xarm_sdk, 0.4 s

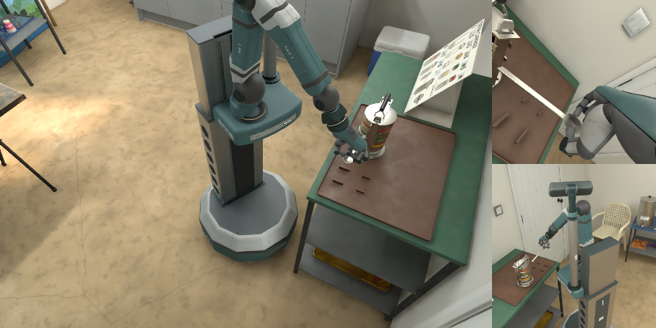R 443 132 984, 4 -8 -100, 91 42 0, 14, tips 18 26 107, 18 66 108, 6 45 63. Base. Camera 844 -477 1841, -53 30 -79, 54 84 -4
arm.set_servo_cartesian([443.4, 132.0, 984.3, 179.9, 5.4, 114.7])
arm.set_gripper_position(122)
arm.move_thumb(17.5, 26.4, 106.7)
arm.move_index(17.6, 65.8, 108.0)
arm.move_middle(6.0, 44.6, 63.0)
base.move(0.0, 0.0, 0.0)

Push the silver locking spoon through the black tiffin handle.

arm.set_servo_cartesian([445.9, 142.0, 1040.1, 180.0, 2.9, 112.4])
arm.set_gripper_position(0)
arm.move_thumb(17.6, 28.4, 105.6)
arm.move_index(18.4, 60.6, 105.9)
